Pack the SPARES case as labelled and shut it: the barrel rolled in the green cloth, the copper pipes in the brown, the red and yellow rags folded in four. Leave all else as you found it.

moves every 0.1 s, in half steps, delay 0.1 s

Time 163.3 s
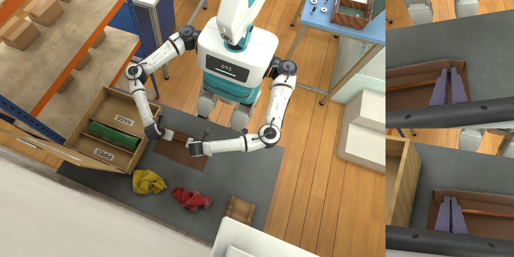C566 R459789371516591539593500462003e425721416 L508789351516591539592500462008e570718335

hold
hold
R500500500500500500533 L500500500502500499528
hold
hold
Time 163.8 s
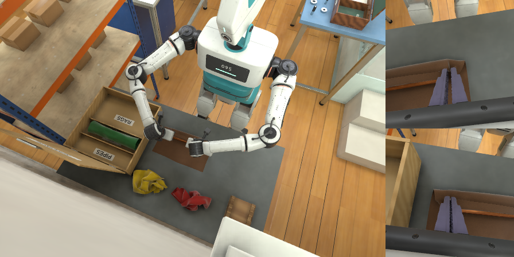C566 R459789371516591539593500462003e425721416 L508789351517591539592500462008e570718335

hold
hold
hold
hold
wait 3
R499496498 L499496498
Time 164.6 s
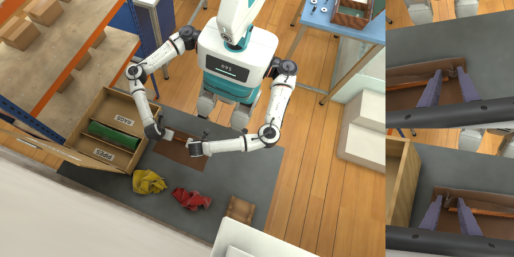C566 R459789371516591539593500462036e425721416 L507789351517590539592500462036e570718335

R495484493 L499484491
R493474490e501474492 L498474487
R494472487e504468488 L497472485
R489476481496500501506e501474494 L496476481497500502506
R481486469488500504500 L491486467487500506500
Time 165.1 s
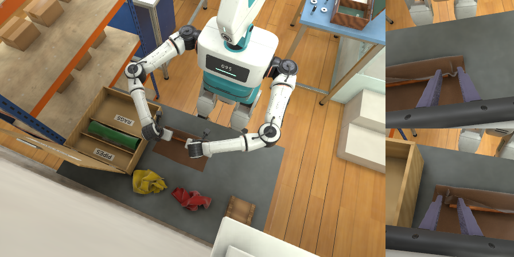C566 R458784369516591539593500463036e426717414 L507784348516591539592500462036e569715335

R475492459480500509500 L486492453479500508500
R474496452475500510500 L486496449477500509500
R474496452474500509500 L487496448475500510500
R472494454475500510500 L487494448475500510500
R473500455477500509500 L486500449477500509500
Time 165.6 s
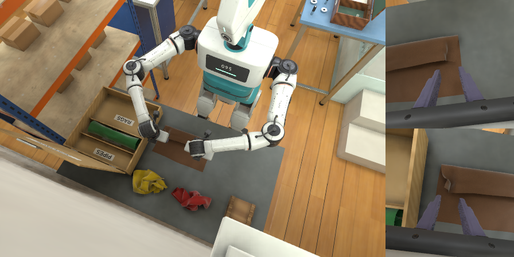C566 R451782357508598520593500462042e425713415 L503782336508598520592500462042e571710334

R477514457479502508500 L486514453480500509500
R478524459483502507500 L486524456481500508500
R479526461483500507500 L485526459483500507500
R484522467485498506500 L487522465486500505500
R491512484 L493512480492500503500
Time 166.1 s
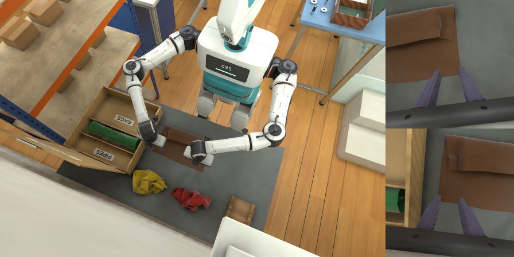C566 R445786346501600503592500462042e424714416 L499786323501600503592500462042e572710334

R497504495
hold
hold
R502512499 L497512500
R500524497498502501500 L496524498497498500500
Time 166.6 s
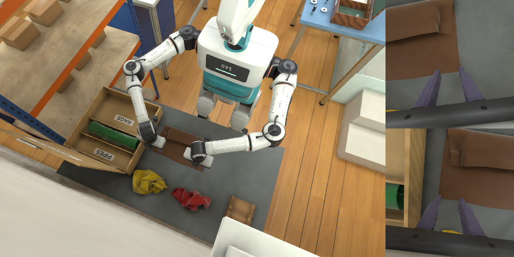C566 R444787344500600501593500462042e424715416 L499787322500600501592500462042e572710334

R500530497 L495530496
R499528498 L497528495
R499522498 L498520497
R499514498 L499514498
R500510500 L500510500
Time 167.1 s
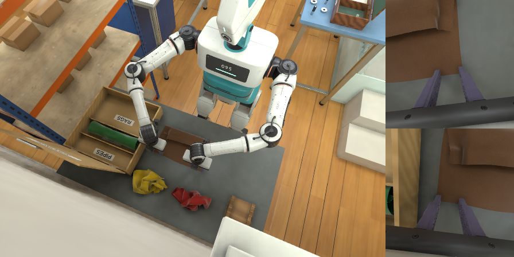C566 R444794344500600500592500462042e425718416 L498794321500600500593500463042e571714334

R500510500 L500510500
hold
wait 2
R500502500 L500502500
R500504500 L500504500
R500506500 L500506500
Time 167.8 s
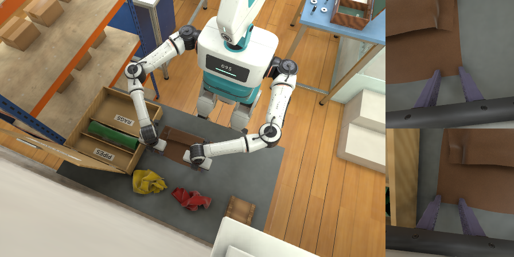C566 R444796344500600500592500462042e425719416 L498796321500600500593500463042e570715335

L500508500
R500506500500500500494 L498510501500500500494
R503508500 L497508502
R504508499500500500490 L497508502500500500490
R504506499 L497508502
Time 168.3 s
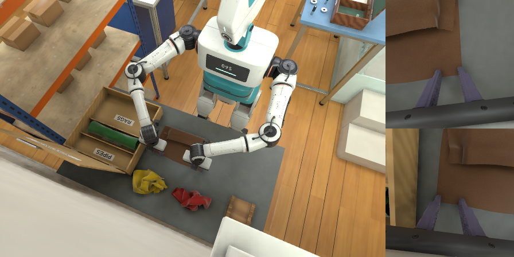C566 R444796344500600500592500462042e425719416 L497796321500600499593500463032e570715335

R504506499500500500490 L497508502500502500493
R504506499500500500494 L496508501
R504506499502500499490 L496508501502500499495
R506506498 L497506502
R503506498500500500493 L497508502500500500494
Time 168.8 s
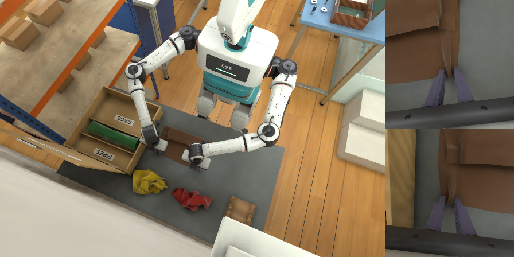C566 R445796343500600500592500461022e425719415 L496796321500600500593500462021e569715335

R504508499 L495508503
R504508499500500500493 L497508502500500500493
R506508498502500499493 L494508502500500500493
hold
R504508499 L497508502
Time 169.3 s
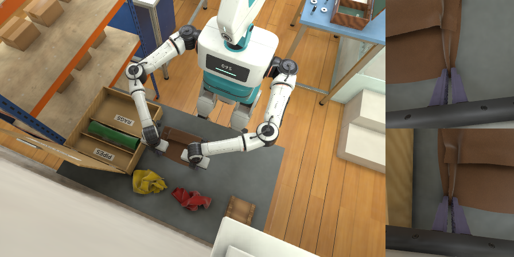C566 R447796343500600500592500461009e426719414 L495796322500600499593500462008e568715336

R504506499 L497508502
hold
R502508499
hold
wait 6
R501498504500498500500 L500498503502500499500
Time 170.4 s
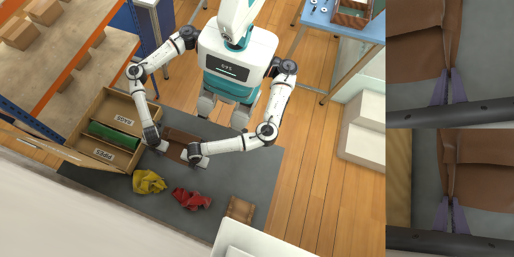C566 R447796342500600500592500461009e426719414 L495796322500600499593500462008e567715336

R502488506 L502486506504500499500
R502478506 L502474506
R502470506 L502468506
R503468508 L504466509
R504468512 L505466514
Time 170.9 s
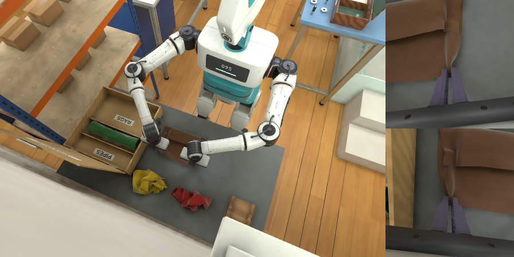C566 R448791344500600499593500462008e425717415 L495790324500600501593500462008e568713335

R506468515 L506464515
R507468517 L508466519
R509470520 L509468523
R509474523 L510470525
R509478526 L511474526
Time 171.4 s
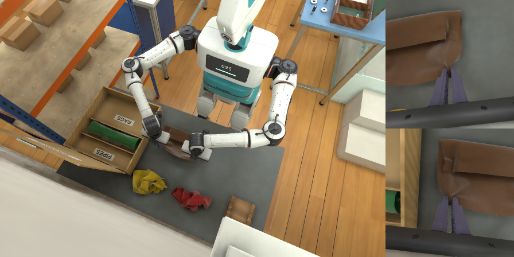C566 R450782349500600499593500462008e422713419 L497781329500600501593500462008e571708334

R510480527 L511478529
R512482528 L512480531
R511484526 L512482531500500500500
R512488528497500502500 L512486531496500501500
R511490529492500503500 L513490532491500501500
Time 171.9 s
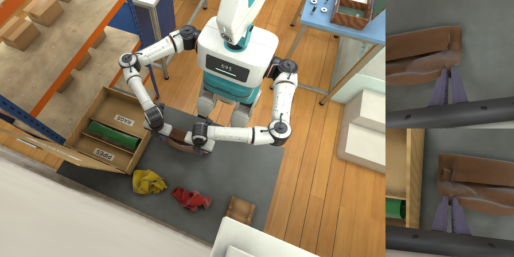C566 R453777356500600499593500462008e419711423 L500775337500600500593500462008e575704333

R511494529490500503500 L513494532488500504500
R511496529488500504500 L513496532489500505500
R512500531489500505500 L514500534491500504500
R512504531491500504500 L514504534489500505500
R512508531489500505500 L513508532488500504500
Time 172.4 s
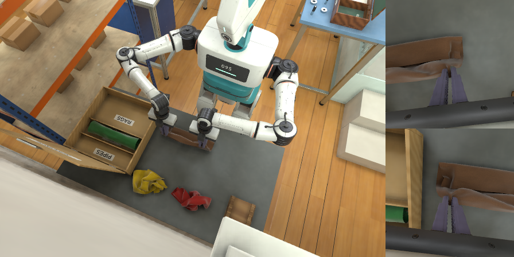C566 R456776364495599488593500462008e415711432 L504774346495599489593500462008e579701332

R511510529488500504500 L513510532488500504500
R511514526488500504500 L510512532488500504500
R510516525489500505500 L511516529489500505500
R509518523489500505500 L510520525489500505500
R508520521488500504500 L509522523488500504500
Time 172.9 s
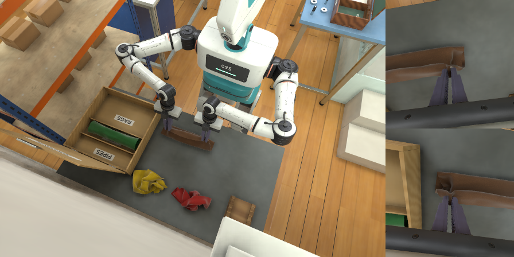C566 R459779371490597477593500462008e413713440 L508777354490597477593500463008e578701332

R507522520488500504500 L508524521488500504500
R506522518489500505500 L507526520488500504500
R506524513489500505500 L508526514488500504500
R504522509488500504500 L506526513489500505500
R503522508490500503500 L504524509491500504500
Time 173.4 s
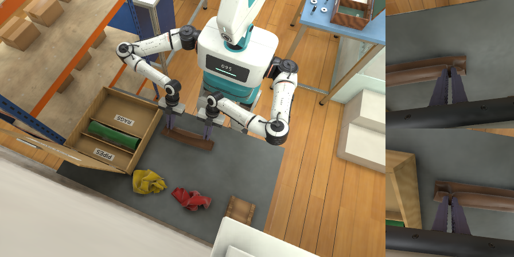C566 R461786376486593466592500462008e412717445 L510784359487593466593500463008e574703333

R502518506491498504500 L503520508492502503500
R501510504 L500512503494500502500
R501502502498500501500
L500500500
hold
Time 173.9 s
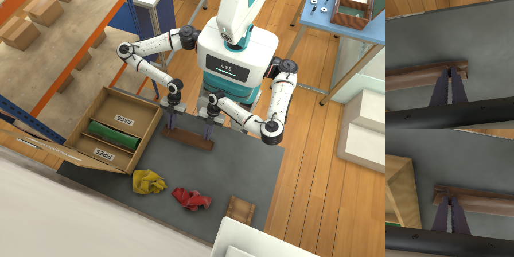C566 R461788377484591461593500463008e411719448 L510788361484591461593500463008e570705334

R500500500500500500527 L500500500500500500528
L500500500
hold
hold
hold
hold
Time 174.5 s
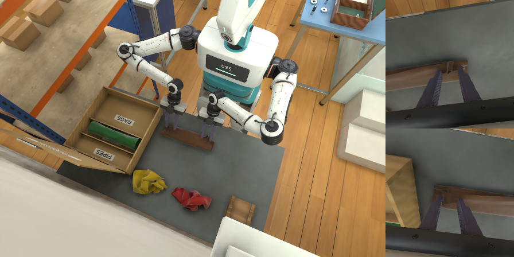C566 R461788377484591461593500463035e411719448 L510788360484591461593500463036e570705334

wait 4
R500498500 L501498502
R502488506 L505486507
R504474512 L505474511
R504468517 L508470514
R505470514502502499500 L511470509502500499500
R507480503504510495500 L522470479508502497500
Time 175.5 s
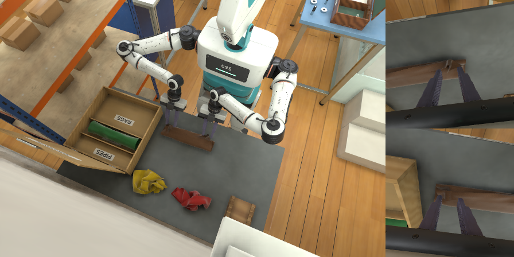C566 R462783380484591461593500462035e411717449 L512782363484591461593500463036e570703335

R510488493506520491500 L536474450514502495500
R514492488505524489500e506490467 L544474437515500494500
R512492486505524489500e505494469 L545474436515500494500
R512492489506524488500e508498470 L543474436515500494500
R512492489506524488500 L540476435513500494540
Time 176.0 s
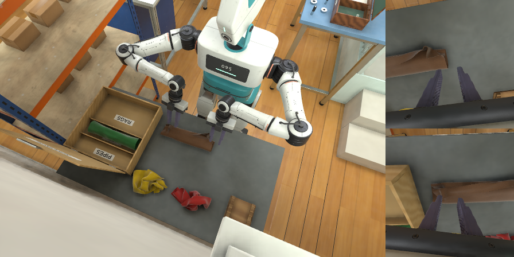C566 R465780378486594468583494445035e412715443 L522775349488596473592500462036e592698331

R511492487506524488500 L522482438509500496540
R512494489506524488500 L503488442505500497540
R514494488506524488500 L493490441503500498540
R514494488506526488540 L493490441503500498540e506494501
R515496490506530491540 L494492440502500499540e498494501
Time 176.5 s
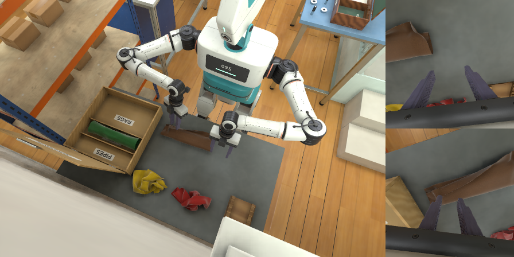C566 R468778375490597477567489427035e414715435 L525770332491598481592500461076e604698331

R516500491504532492540 L494492440502500499540
R519504492504534492540 L493492441503500498540
R519504492505534494540 L493490441503500498533
R519504492505534494524 L493490441502498499500
R519502492505534494500 L494490440503498500500
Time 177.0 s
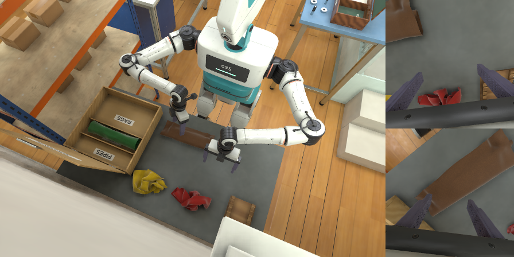C566 R473778372491598485540490409094e418716427 L523768316493599484592500462128e602697331

R519502492505536494500 L494490440503500500500
R519504492503536493500 L493490441502500499500
R519504492503534493500 L493492441502500499500
R519504492505534494500 L493492446502500499500
R520504491505534494500 L497496465
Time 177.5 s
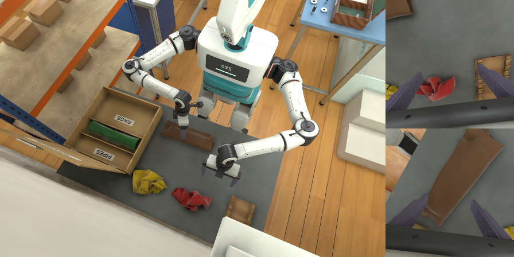C566 R478779370493599492507492401100e422718420 L521765300494599487592500462128e597698331

R519502492504534492500 L499498488
R519502492504534492500
R520502491505534494500
R520504491505534494500 L500500500500500500500
R519504492505532494500
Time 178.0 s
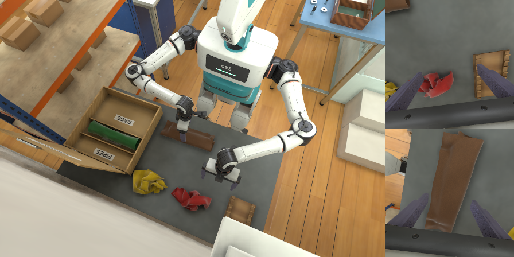C566 R483780367498600499474498404100e426720415 L521765297494599487592500462128e595698331

R511502495502520496500
hold
hold
hold
R499514498500500500514
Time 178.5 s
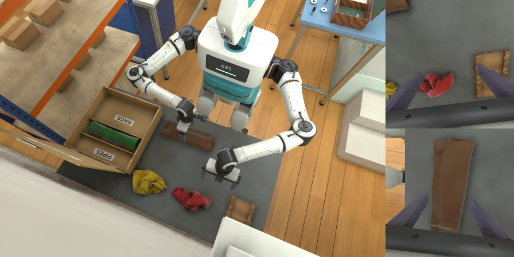C566 R485780366500600500462500408100e427722413 L521765297494599487592500462128e595698331

R499528498
R497534500
R497534500
R499530498
R500526500
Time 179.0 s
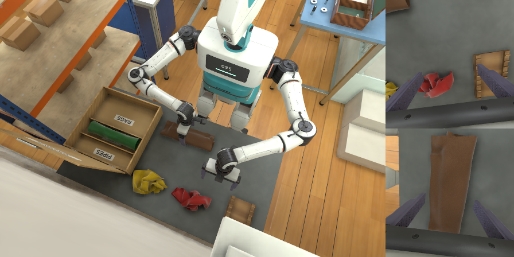C566 R485788366500600500462500408114e427725414 L521765297494599487592500462128e595698331

R500524500
R500524500
R500524500
R500522500
R500514500
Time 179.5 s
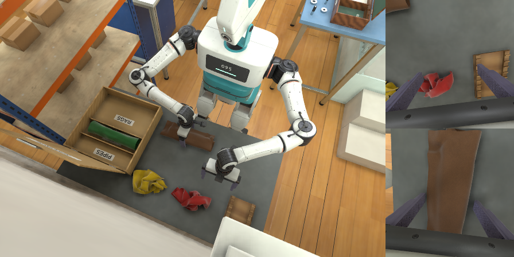C566 R485794366500600500462500408114e428728415 L521765297494599487592500462128e595698331

R500504500
hold
R500498500498502501489
hold
R500500500500500500500
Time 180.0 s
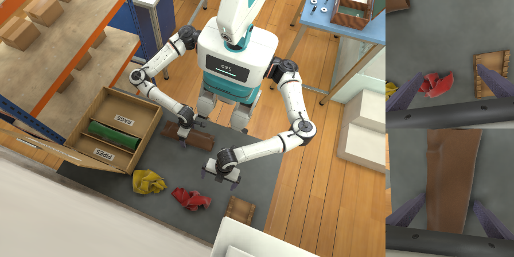C566 R485795366500600500461500408114e428729415 L521765297494599487592500462128e595698331

hold
hold
hold
R500500500500500500492
hold
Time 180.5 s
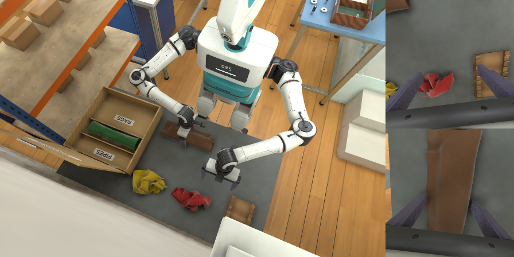C566 R485795366500600500461500408095e428729415 L521765297494599487592500462128e595698331

R500500500500500500492
hold
R500500500500500500490
R500500500500500500490
hold
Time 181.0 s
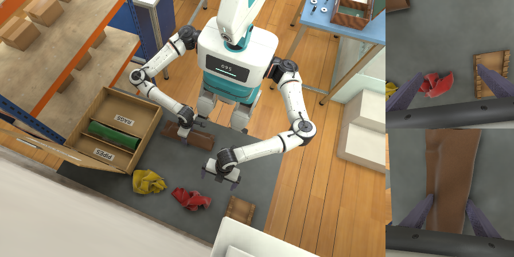C566 R485795366500600500461500408077e428729415 L521765297494599487592500462128e595698331

hold
R500500500500500500494
hold
hold
hold
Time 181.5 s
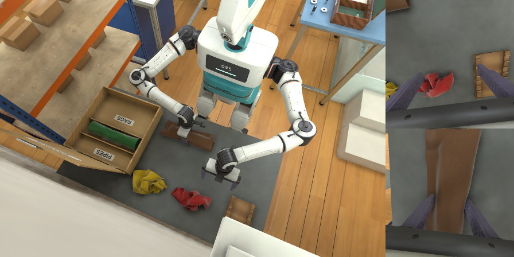C566 R485795366500600500461500408071e428729415 L521765297494599487592500462128e595698331

R500500500500500500492
hold
hold
hold
R500500500500500500492
